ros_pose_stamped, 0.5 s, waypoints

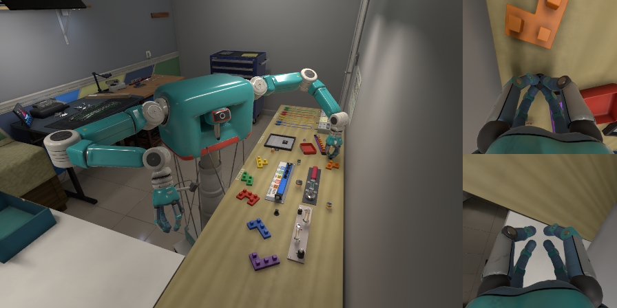R 424 -404 168, 45 -13 -88, 20 -95 24, 22, tips 0 -18 123, 17 0 123, 0 17 123, -18 0 123. L 366 559 22, 0 0 -100, -13 -99 0, 7, tips 0 9 123, 10 0 123, 0 -11 123, -10 0 122. Base. Camera 960 -577 745, -68 51 -52, 61 79 -2
right_pose: {position: {x: 0.4237, y: -0.4039, z: 0.1678}, orientation: {x: 0.963, y: 0.125, z: 0.221, w: 0.095}}
right_gripper: {position: 0.0216}
right_thumb: {thumb_x: 0.0000, thumb_y: -0.0176, thumb_z: 0.1230}
right_index: {index_x: 0.0173, index_y: 0.0000, index_z: 0.1231}
right_middle: {middle_x: 0.0000, middle_y: 0.0175, middle_z: 0.1234}
right_ring: {ring_x: -0.0180, ring_y: 0.0000, ring_z: 0.1234}
left_pose: {position: {x: 0.3665, y: 0.5592, z: 0.0223}, orientation: {x: 0.998, y: -0.065, z: 0.001, w: 0.002}}
left_gripper: {position: 0.0065}
left_thumb: {thumb_x: 0.0000, thumb_y: 0.0092, thumb_z: 0.1228}
left_index: {index_x: 0.0097, index_y: 0.0000, index_z: 0.1227}
left_middle: {middle_x: 0.0000, middle_y: -0.0107, middle_z: 0.1227}
left_ring: {ring_x: -0.0103, ring_y: 0.0000, ring_z: 0.1225}
base: {forward: 0.0000, left: 0.0000, turn_left: 0.000}

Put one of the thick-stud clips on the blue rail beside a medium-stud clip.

right_gripper: {position: 0.0222}
right_thumb: {thumb_x: 0.0000, thumb_y: -0.0172, thumb_z: 0.1227}
right_index: {index_x: 0.0174, index_y: 0.0000, index_z: 0.1232}
right_middle: {middle_x: 0.0000, middle_y: 0.0174, middle_z: 0.1234}
right_ring: {ring_x: -0.0179, ring_y: 0.0000, ring_z: 0.1236}
left_pose: {position: {x: 0.3671, y: 0.5592, z: 0.0290}, orientation: {x: 0.998, y: -0.065, z: 0.001, w: 0.002}}
left_gripper: {position: 0.0000}
left_thumb: {thumb_x: 0.0000, thumb_y: -0.0074, thumb_z: 0.1120}
left_index: {index_x: -0.0131, index_y: 0.0000, index_z: 0.1069}
left_middle: {middle_x: 0.0000, middle_y: 0.0131, middle_z: 0.1060}
left_ring: {ring_x: 0.0133, ring_y: 0.0000, ring_z: 0.1067}
